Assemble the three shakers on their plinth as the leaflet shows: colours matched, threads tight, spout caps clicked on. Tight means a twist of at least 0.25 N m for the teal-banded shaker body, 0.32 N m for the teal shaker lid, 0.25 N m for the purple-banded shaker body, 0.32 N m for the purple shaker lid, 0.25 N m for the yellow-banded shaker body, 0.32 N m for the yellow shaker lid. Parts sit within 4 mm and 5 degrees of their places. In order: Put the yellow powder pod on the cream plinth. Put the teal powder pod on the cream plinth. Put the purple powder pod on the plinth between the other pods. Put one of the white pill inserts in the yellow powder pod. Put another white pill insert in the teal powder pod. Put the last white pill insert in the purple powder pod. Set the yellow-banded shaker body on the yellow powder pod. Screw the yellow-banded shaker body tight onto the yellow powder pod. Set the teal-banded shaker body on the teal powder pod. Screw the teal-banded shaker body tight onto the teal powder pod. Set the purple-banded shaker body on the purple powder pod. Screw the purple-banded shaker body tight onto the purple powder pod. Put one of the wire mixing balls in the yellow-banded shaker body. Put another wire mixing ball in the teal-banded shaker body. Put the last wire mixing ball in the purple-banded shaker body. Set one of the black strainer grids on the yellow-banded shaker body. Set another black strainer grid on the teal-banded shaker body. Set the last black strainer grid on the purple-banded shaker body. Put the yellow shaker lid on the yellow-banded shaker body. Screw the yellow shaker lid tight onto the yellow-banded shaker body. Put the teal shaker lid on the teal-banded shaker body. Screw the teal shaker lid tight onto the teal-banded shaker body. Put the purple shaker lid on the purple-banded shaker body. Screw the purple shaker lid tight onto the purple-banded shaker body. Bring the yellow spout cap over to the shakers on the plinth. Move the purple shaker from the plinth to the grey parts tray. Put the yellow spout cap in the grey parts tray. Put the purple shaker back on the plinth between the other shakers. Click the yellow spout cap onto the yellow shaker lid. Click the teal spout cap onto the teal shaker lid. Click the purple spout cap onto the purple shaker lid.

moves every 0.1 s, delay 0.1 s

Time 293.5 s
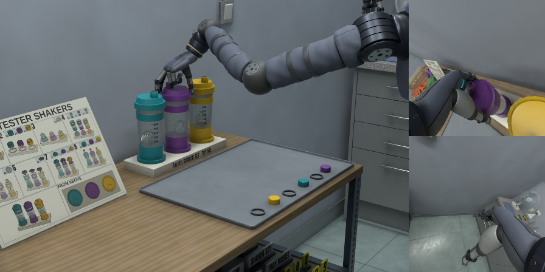C518 R642572801500600500478500598096t515488623i521606624m504606625r487607622l472604602e721554766 L476628753500600500600500496088t516504625i524401626m506400625r490460560l479461555e535603684

L499505500500550499500
L499505500500551499500r500499497l500499498
L500505500500550499500
L500505500500549500500
L499505500500548499500m501518500r500499499l500499498
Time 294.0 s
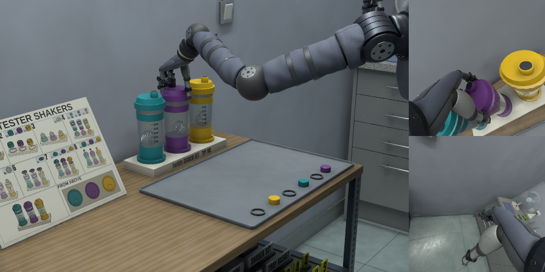C518 R641572800500600500478500598096t515488623i521606624m504606625r487607622l472604602e721554766 L476629752500600499564500423088t515504625i524401626m506400625r490459557l478459552e531600668

L499505500500547499500e496489508
L498505501500545499500
L498505500500543499500r499498499
L500504501500537499500t499475502i499512502m500512501r500499500
L501502502500521500500t500494501i500503501m500503500r500501500
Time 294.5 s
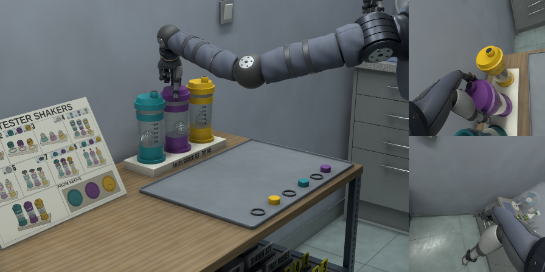C518 R641572800500600500478500598096t515488623i521606624m504606625r487607622l472604602e721554766 L476629752500600500490500400089t516504625i524401626m506400625r490457556l478458551e530593680

L500501501500508500500t500501500i500499500m500499500
L500500500t500501500i500497500m500497500r500501500
L500499500t499502500i500497500m500496500
L500497500t499503499i500496499m500495500r500500501l500501501
L500495500500495500500t499504499r500501502l501503503
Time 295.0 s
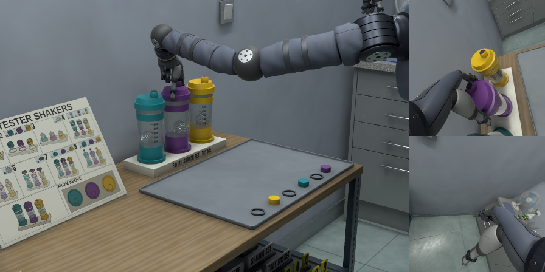C518 R641572801500600500478500598096t515488623i521606624m504606625r487607622l472604602e721554766 L476628753500600500483500401096t516509624i524397625m506395625r490459556l478459551e530591683

L500492500500479500500r500501506l500501504
L501492500500465500500r500501504l500501503
L501495499500458500500l500500506e501518470
L501498499500454500500t500501500r500499504e503516480
L501500501501451500500
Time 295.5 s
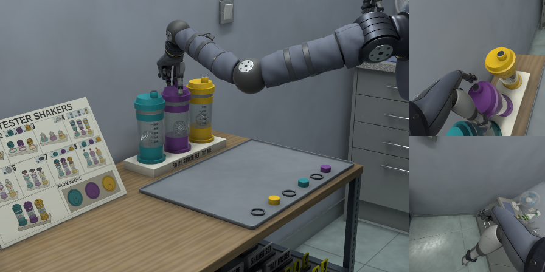C518 R641572800500600500478500598096t515488623i521606624m504606625r487607622l472604602e721554766 L476625752500600499544499410096t515512623i524395625m506394625r490460562l478461558e530599669

L500500502500450500500
L500500501500450500500r500500502
L500500500500450500500
L501502500500450500500
L501503501499450500500
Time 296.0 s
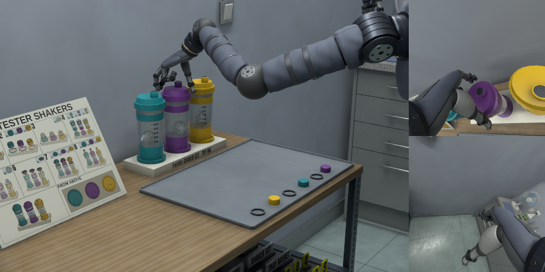C518 R641572801500600500478500598096t515488623i521606624m504606625r487607622l472604602e721554766 L476626752500600501599500483096t515512623i524395625m506394625r491459566l478461559e533602678

L501506501499453500500
L501507501499460500500t500493502i499505501m500505500
L501506500499477500500m500511500
L501504500t500493501i500506500
Lt500499500i500505500m501500500
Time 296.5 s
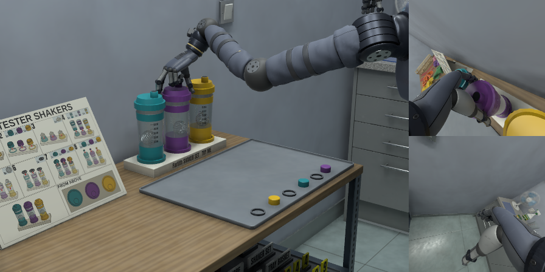C518 R641572801500600500478500598096t515488623i521606624m504606625r487607622l472604602e721554766 L476628753500600500592500538093t515508624i523400625m506400625r491459566l478461559e538601694

Lt500500501i500503500m500501500
Lt500484504i500505502m500508501r500500499l501500499
Lt500469504i499512503m500516500r499500497l501500497
L500502500500503500500t501456501i499520502m500522499
L500505500500518499500t502455500i498523502m499524498r500500497
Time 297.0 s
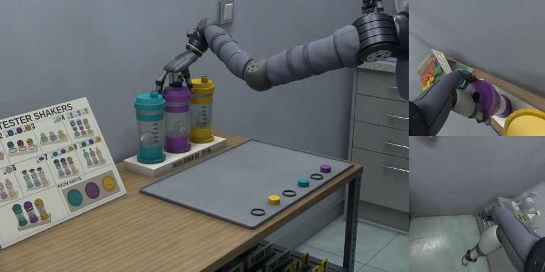C518 R641572801500600500478500598096t515488623i521606624m504606625r487607622l472604602e721554766 L476628753500600500593500536089t515505625i524402626m506400625r490459563l479461557e538601694

L500507499500534499500t501455499r500500497l501500498
L500509499500543500500m500524498l501499498
L500510499499547500500r500500497l500499498
L500511500499548499500
L500512500499548499500r500499497l500500498
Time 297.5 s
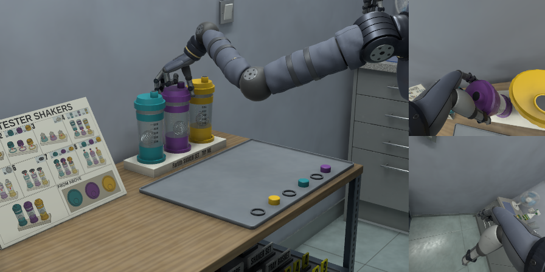C518 R642572800500600500478500598096t515488623i521606624m504606625r487607622l472604602e721554766 L476629753500600500593500462089t516505625i523402626m506401625r490460560l479460554e533604674

L500512500499549499500
L499513500500549499500r500499498l500499498
L498513500500548499500
L498514500499548499500t501454500r500499498l500499499
L499514501499547499500
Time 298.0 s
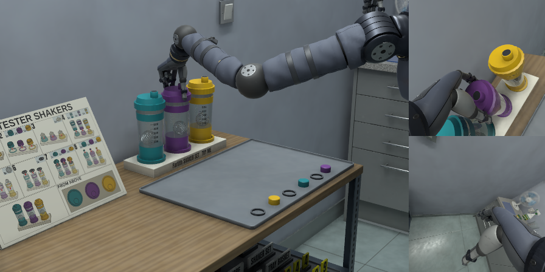C518 R642572800500600500478500598096t515488623i521606624m504606625r487607622l472604602e721554766 L476629752500600500529500404088t520505625i522402626m505402625r490458557l478459552e530599671

L499514501500545500500
L499514501500533500500
L500514501
hold
hold
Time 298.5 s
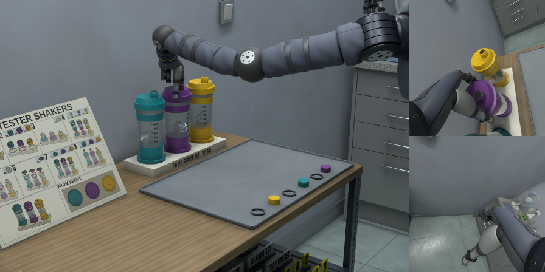C518 R642572800500600500478500598096t515488623i521606624m504606625r487607622l472604602e721554766 L476629752500600500486500401088t522506625i522402626m505403625r490458556l478458551e530592682

L498508500t496458501i500520502m501519499r499499500
L498503501t498481502i500509501m500509500
L499502501500502499500t500501500i500499500m500500501r500501500
L500501500t500502499i500498500m500498500r501501500
L500499499t500502499i500497500m500497500
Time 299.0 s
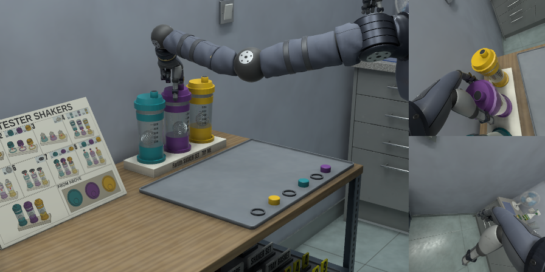C518 R641572801500600500478500598096t515488623i521606624m504606625r487607622l472604602e721554766 L476629753501600499484499401094t523509624i522400626m505401625r490458556l478458551e530592683

L500496500500498501500i500497500m500496500
L499493500500484501500t500501500i500497500
L499491500500468500500t500501500m500498500
L501494499500458500500t499500500m500497500r500500501l500500501
L501497499501454500500t496501500i501498500m501496500r499500503
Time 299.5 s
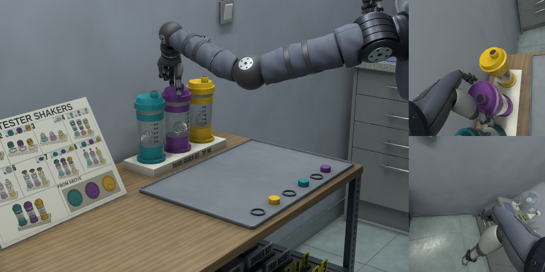C518 R641572801500600500478500598096t515488623i521606624m504606625r487607622l472604602e721554766 L476626752500600499525499403096t522510624i522397625m505397625r491458556l478458551e529597672

L501499500501453500500t495502500i501498500r499501504l501502505
L501500502500453500500t495502500r500501507l500501503
L501501502500452500500t496501500i501499500r500501505l500501502
L500500501500450500500r500500504l501502503
L500501500500450500500
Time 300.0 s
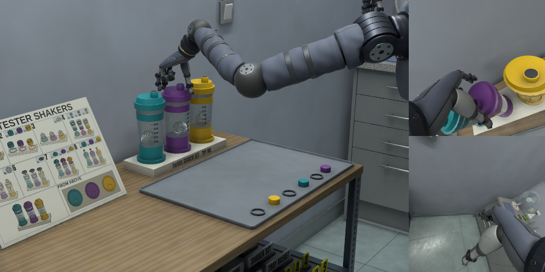C518 R641572801500600500478500598096t515488623i521606624m504606625r487607622l472604602e721554766 L476626753500600500591500460096t516512623i524395624m506394625r490460564l478461556e531600672

L500503500500450500500r500500502
L501506501499452500500l500500501
L501507501499456500500t500494501i500505501m500502500l500499502
L502506501499471500500t500492501i500507501m500511500
L502505500i500507501
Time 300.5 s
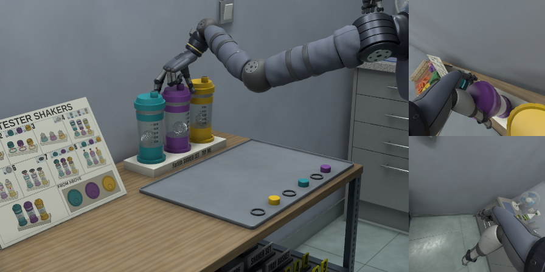C518 R641572801500600500478500598096t515488623i521606624m504606625r487607622l472604602e721554766 L476628753500600500593500537096t515509623i524399625m506397625r490460566l479461559e537601693

L501504499499498499500t500499501i500505500m500505500
Lt501495503i500502501
Lt500491503i499503501m500503500r500500499l500500499
Lt500490502i499504501m500504500r500500498l500500498
L501504500500501499500t500490502m500505500r500500498
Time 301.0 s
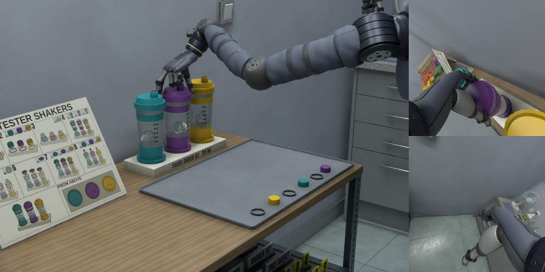C518 R641572801500600500478500598096t515488623i521606624m504606625r487607622l472604602e721554766 L476628753500600500592500539090t515507624i524402626m506401625r490459564l479461559e538600694

L501506500500510499500t500489502i500505500m500506500r500500498l500500498
L500508500500521499500t500487502i500506500l500499498
L500509500500530499500t498486502i500507501m501507500r500500499
L499510500499534499500t497484502
L499511500499535499500t496482503m501507501
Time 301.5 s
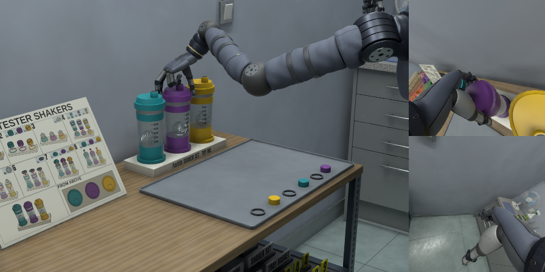C518 R642572800500600500478500598096t515488623i521606624m504606625r487607622l472604602e721554766 L476629753499600500600501500089t517508624i523403625m505403625r490459561l478460556e535603682

L499512500500532499500
L500512500500522499500t494480503i500508501m501508501r500500499l501500499
Lt494478502
Lt493477502i500509501m501509500
L499511501499502499500t492476502m501510500l500500499
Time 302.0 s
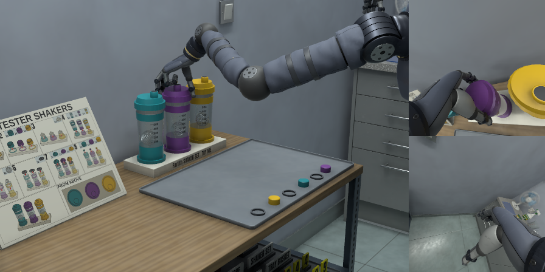C518 R642572800500600500478500598096t515488623i521606624m504606625r487607622l472604602e721554766 L476629753499600501596501471089t518507624i524404626m505403625r490459560l479460555e532603674

Lt492475502i500510501
L499511500499503499500t492473502m502511500r500499499
L499513500499511499500
L499514500499522499500t492471502i500511502m501512500
L499514499499531499500t492470502i500512502l500499499
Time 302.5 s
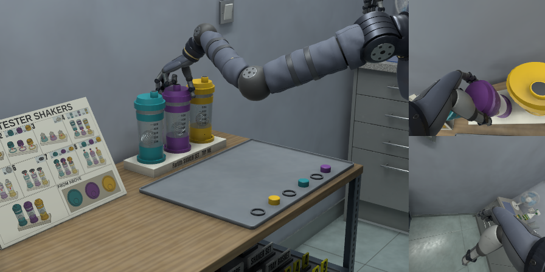C518 R642572800500600500478500598096t515488623i521606624m504606625r487607622l472604602e721554766 L476629753500600500590501457089t517507624i524404626m506403625r490458559l479460554e532602672

L498515500499536499500t500468503i499514502m500514500
L498516500499536499500t500467502
L498516500499533499500t499465502i499515501m501515500r500500499
L498516500499522499500
L499516501499510499500t496463501i499517501m501516499l500500499
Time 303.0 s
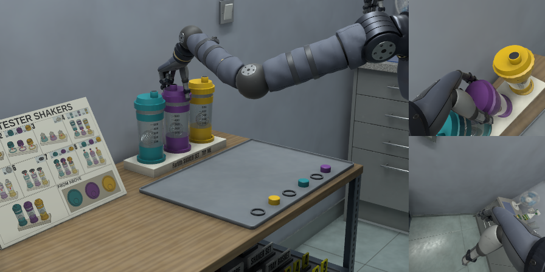C518 R642572800500600500478500598096t515488623i521606624m504606625r487607622l472604602e721554766 L476629752499600500555501417088t522507625i523404626m505404625r490458558l478459553e530600667

hold
Lt495461501i500518501m501517499
L499516501499504499500t495459500i500518501r499500499
L499517501499512499500
L499517501499523499500t495457500i499519501m502518499r500499499l501500499
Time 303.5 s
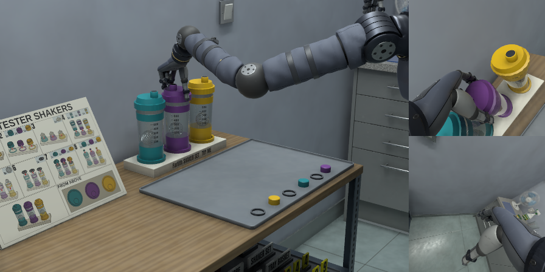C518 R642572800500600500478500598096t515488623i521606624m504606625r487607622l472604602e721554766 L476629752499600500549500413087t523506625i523404625m504404625r490458558l478459553e530599668

L499518501499532499500t495456499i500520501m502519499
L499518501499536499500
L499518501499536499500t495454499i500522501m502520499r500500499l500499499
L499519501499534499500t494453498
L499518501500523499500
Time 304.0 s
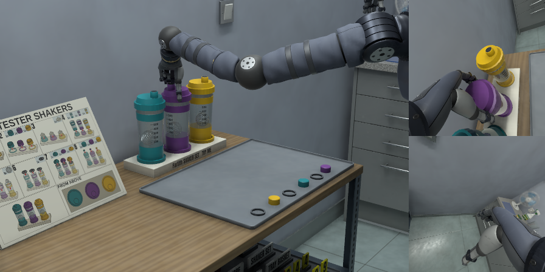C518 R642572800500600500478500598096t515488623i521606624m504606625r487607622l472604602e721554766 L476630752499600500489500401087t525506625i523403625m504404625r490457556l478458551e530594680

L500518501500511499500
L499518501499505499500
hold
hold
L500510501
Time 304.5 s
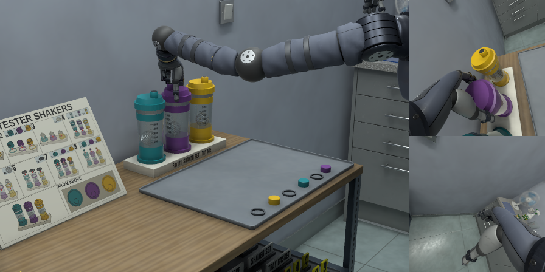C518 R642572800500600500478500598096t515488623i521606624m504606625r487607622l472604602e721554766 L476630752499600500486500401087t526505625i523403625m504404625r490457556l478458551e530592682

L499503501499500499500t492461501i500519502m502517500
L498502501500485499500t493468502i500516502m502514500
L500502500500470499500t495472502i499514502m502513500
L502502499500460499500t501475502i498512501m501512500e503523469
L501502499500455500500t504478502i498511501m500511500
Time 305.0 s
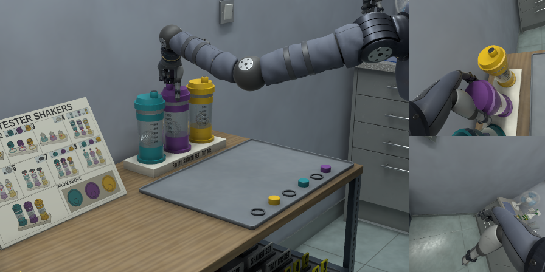C518 R641572801500600500478500598096t515488623i521606624m504606625r487607622l472604602e721554766 L476629753500600499524499403088t518505625i524402626m506402625r490457556l478458551e530599672

L500502500500452500500t505480502i498510501
R499501501 L500502501500451500500t504481502m500510500
L500502501500450500500t503482502m500510500
L500502501500450500500m500509500
L500502501500450500500t502482502i498509501
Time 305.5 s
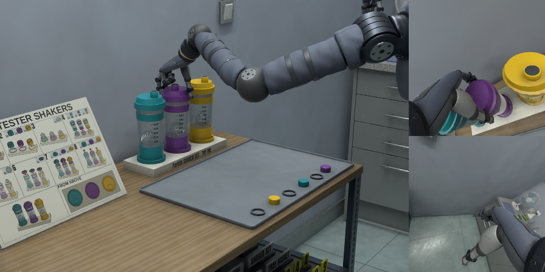C518 R641572801500600500478500598096t515488623i521606624m504606625r487607622l472604602e721554766 L476629752500600500592500460088t523506625i523402625m505402625r490457556l478458551e532604673

L500502501499450500500
L501501501499452499500t502482502
L501501501499457500500t502486502i499507501m500506500
L501501501499473500500t500495501i500503500m500502500
Lt499501500i500499500m500499500
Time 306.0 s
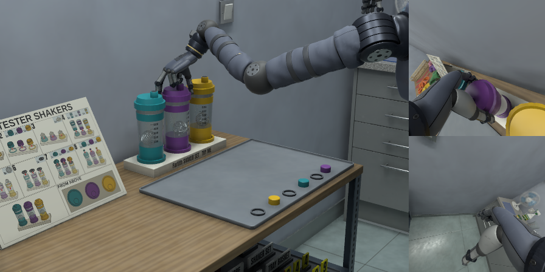C518 R641572801500600500478500598096t515488623i521606624m504606625r487607622l472604602e721554766 L476629753500600500593500536089t525506624i523402625m504402625r490457556l478458551e539602694

L500501499t499502500i500498500m500498500
Lt500502499i500497500m500497500
Lt500503499i500496500m500496500
Lt496503499i500494499m501493500r500501504l500500502
Lt493503499m502494500l501502505
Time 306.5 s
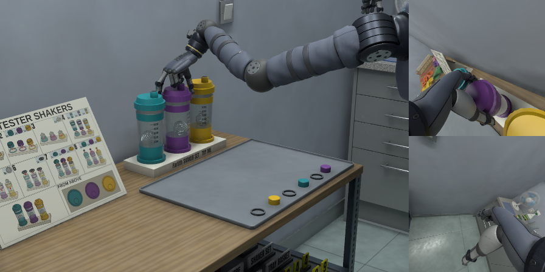C518 R641572801500600500478500598096t515488623i521606624m504606625r487607622l472604602e721554766 L476629753500600500593500537096t523511623i523396625m504397625r490458557l478458551e539602694

Lt493501500i501498500r500503505l500501503
Lr500501505l501502505
Lt498500500r500501506l500501504
Lt499500500r499499505
Lt499500500r499500504l500500502
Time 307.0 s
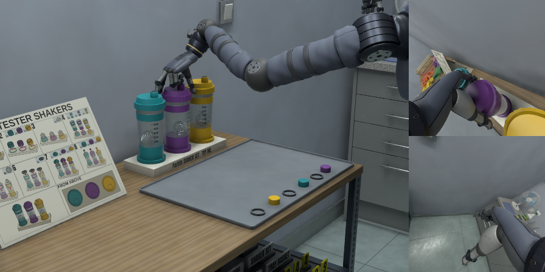C518 R641572801500600500478500598096t515488623i521606624m504606625r487607622l472604602e721554766 L476629753500600500593500537096t516513623i524396625m506393625r490460564l478461558e539602694

Lr500500505
L499502500
hold
Lr500499504
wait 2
L499496500501500500500
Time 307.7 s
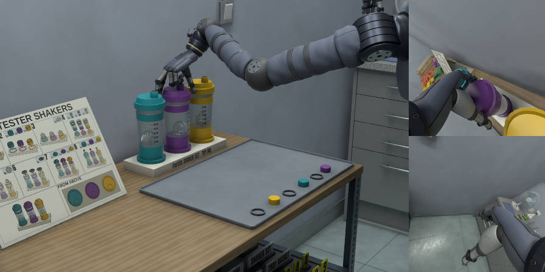C518 R641572801500600500478500598096t515488623i521606624m504606625r487607622l472604602e721554766 L476628753500600499593500537096t515513623i524396625m506393625r490460567l479461559e539601695

L499488498
L498475490501503500500r500500499
L498465479501508500500t500496501i500504500m500505500r500500497
L498467460500515500500t500488501i500512500m500513500
L499476446500520500500t500489501i500510500m500513500
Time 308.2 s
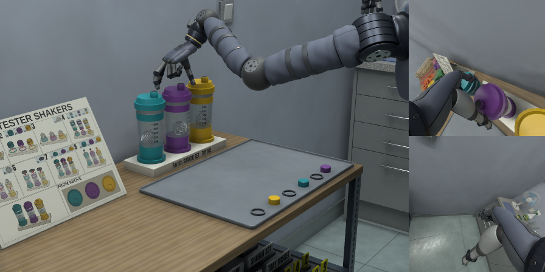C518 R641572801500600500478500598096t515488623i521606624m504606625r487607622l472604602e721554766 L475617747500600501596500529096t515510624i524400626m506396625r490460567l479461559e534600684

L501487446500522500500t500487500i500507498m500513500e489505432
L503495452500521499500t500488500i500509499m500513500e499511443
L505502455500520499500t500487500i500512500m500512500e507518450
R502501502 L508509456500521500500t500487500i500513500m501512500e514526455
L510514455499522500500t500495500i500502500m500501500r500500499
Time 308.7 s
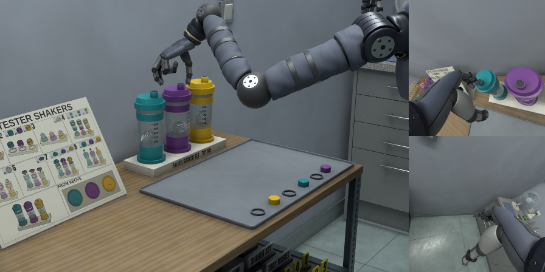C518 R641572801500600500478500598096t515488623i521606624m504606625r487607622l472604602e721554766 L477613719500600501599500489057t515490624i524418625m506418625r490460566l479461559e534608652

L513521452499523500500t500501500i500501500m500500501
L517529449500525500500t500502500m500500501e536534458
R499500499 L522534449500526500500t500495500i500505500m500505500e542531456
L527533452499526500500t500495500i500504500
L532533456499526500500t500494500m500503499
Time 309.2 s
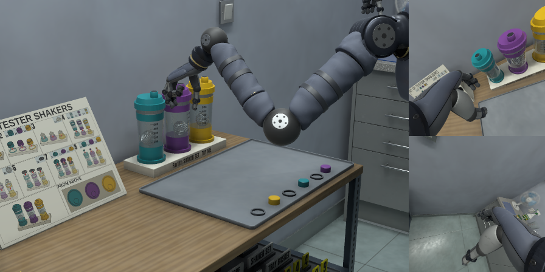C518 R641572801500600500478500598096t515488623i521606624m504606625r487607622l472604602e721553766 L486627693500600501584501446047t515485624i524422625m506422625r490460566l479461559e555626630

L535534460500527500500t499500500
L538534463500527500500t499500500
L541534466499527499500t500501500
L545533469499526499500
L548533473500526500500
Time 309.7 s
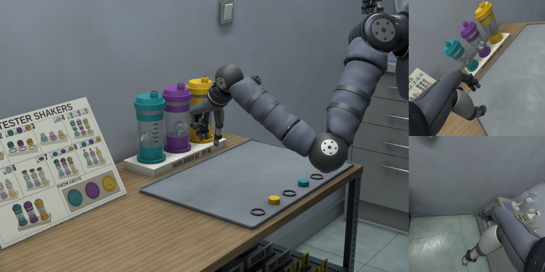C518 R641572801500600500478500598096t515488623i521606624m504606625r487607622l472604602e721553766 L507646672500600500547500412043t515483624i524424625m506424625r490460566l479461559e580633614

L550532476500526499500
L552531479500525499500
L553530483500524499500
L553529486499522499500e541497492
L543523489499518499500
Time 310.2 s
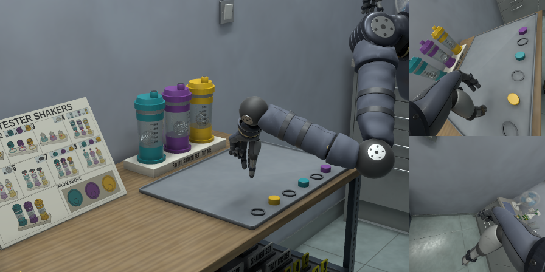C518 R641572801500600500478500598096t515488623i521606624m504606625r487607622l472604602e721553766 L535662660499600501503501400043t515483624i524424625m506424625r490460566l479461559e605632606

L530516494500512499500
L516509497500507499500
R500500500
hold
R500500500
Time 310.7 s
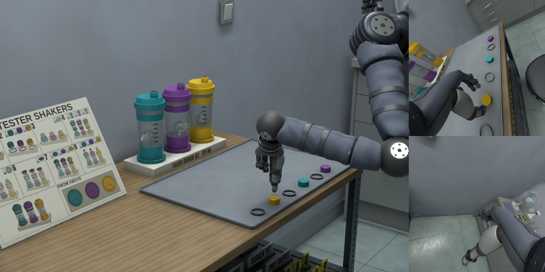C518 R641572801500600500478500598096t515488623i521606624m504606625r487607622l472604602e721553766 L546668657500600500487500401043t515483624i524424625m506424625r490460566l479461559e611631605

hold
L502506499
L503515498
L503519498
L501518499
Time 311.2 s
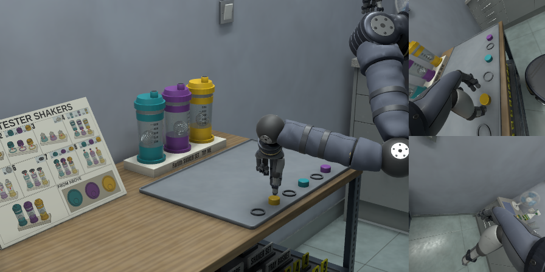C518 R641572801500600500478500598096t515488623i521606624m504606625r487607622l472604602e721554766 L547672657500600500487500401043t515483624i524424625m506424625r490460566l479461559e613631606

L500514500
L500510500t500498500i500501500m500501500
L500506500t500490500i500510500m500509500
L500504500t500488500i500512500m500511500
L500503500t500488500i500512500m500511500
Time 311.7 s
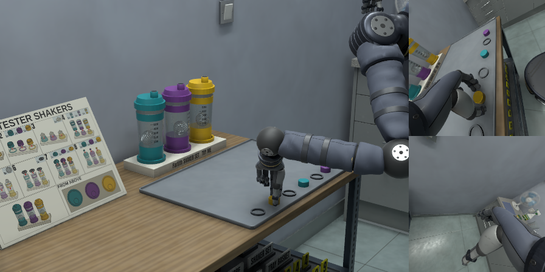C518 R641572801500600500478500598096t515488623i521606624m504606625r487607622l472604602e721553766 L547678657500600500487500401033t515477625i524429625m506429625r490460566l479461559e614632607

Lt500493500i500506500m500506500
Lt501484495i499506498m500507497r500500499l500500499
Lt503468487i498512495m499513493r500500497l500500497
Lt504460481i497517493m499518491l501500497
Lt504463482m499519491r500500497
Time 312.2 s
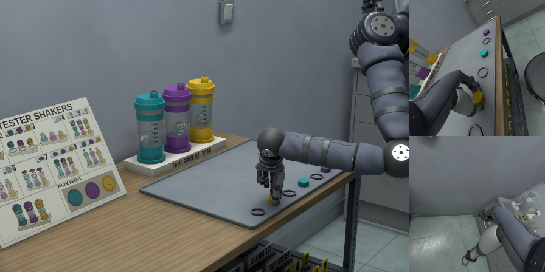C518 R641572801500600500478500598096t515488623i521606624m504606625r487607622l472604602e721554766 L547679657500600500487500401022t516471624i524436625m506432625r490460564l478461557e614632607

Lt503467486i497518494m500521492r500500497l501499498
L500495501t501474490i498514495m500518493l501499498
L500489502r500500497l500500498
L496481510500501500500r500500497l500500498
L490475523500502500500e478505504
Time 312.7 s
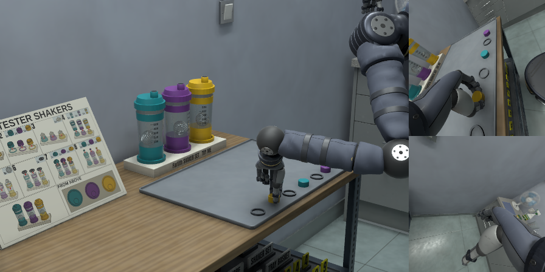C518 R641572801500600500478500598096t515488623i521606624m504606625r487607622l472604602e721553766 L547676658500600500487500401021t516471624i524436625m505433625r490460560l479460554e612632606

L485473536500503500500i498513496m501517493r500499498l500499498e466509510
L481473544500503500500e455506510
L480472548500503500500e445497505
L480472549500504500500r499499499l500499499e443495510
L481472548500504500500t502469487i498514495m499518492e446497521
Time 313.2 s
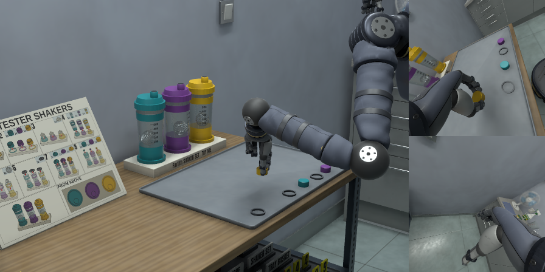C518 R641572801500600500478500598096t515488623i521606624m504606625r487607622l472604602e721554766 L538661679500600500481500402022t515471624i524437625m507432625r491459557l479459552e586633611

L481471548500504500500t503468487r499499499e448498528
L481471548501503500500r500499499
L481472548501503500500t503467486i497515495m498519492
L480472548500504500500t504464484i496517494m498521491r500499499
L480472548500504501500t504462482m499523490
